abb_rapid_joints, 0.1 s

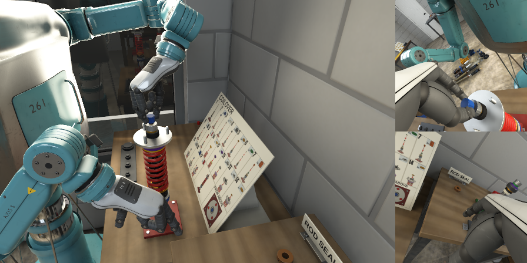R joints 16 17 -5 133 17 -102 23, 439 -220 920, 0 14 -99, 100 -4 0, 72, tips 15 -12 123, 16 105 124, 6 44 74. L joints 106 19 -93 91 130 -68 -59, 400 -21 1054, 0 0 -100, 57 82 0, 6, tips 16 -31 124, 17 -59 126, 6 -45 63. Torso joints 303. Base. Camera 573 -535 1329, -10 85 -51, 99 12 0
T_ROB_R: MoveAbsJ [16.5,16.5,-4.9,133.5,17.1,-101.6,23.0], vmax, fine, tool0;
T_ROB_R: g_MoveTo 72.0;
T_ROB_R: Set_thumb [15.1,-12.3,123.0];
T_ROB_R: Set_index [15.6,105.5,123.8];
T_ROB_R: Set_middle [6.1,44.0,74.0];
T_ROB_L: MoveAbsJ [106.5,19.2,-93.4,91.2,129.8,-68.1,-59.2], vmax, fine, tool0;
T_ROB_L: g_MoveTo 6.3;
T_ROB_L: Set_thumb [16.4,-30.8,124.3];
T_ROB_L: Set_index [17.0,-59.3,125.6];
T_ROB_L: Set_middle [6.4,-44.9,62.6];
Set_torso [303.2];
Set_base [0.0,0.0,0.0];

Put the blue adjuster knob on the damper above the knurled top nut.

T_ROB_R: g_MoveTo 71.6;
T_ROB_R: Set_thumb [15.0,-12.0,123.1];
T_ROB_R: Set_index [15.8,105.6,124.2];
T_ROB_R: Set_middle [6.1,44.0,73.8];
T_ROB_L: g_MoveTo 0.0;
T_ROB_L: Set_thumb [17.9,-39.3,121.8];
T_ROB_L: Set_index [17.5,-51.3,123.1];
T_ROB_L: Set_middle [6.4,-45.0,63.4];
Set_base [-0.1,0.0,0.0];
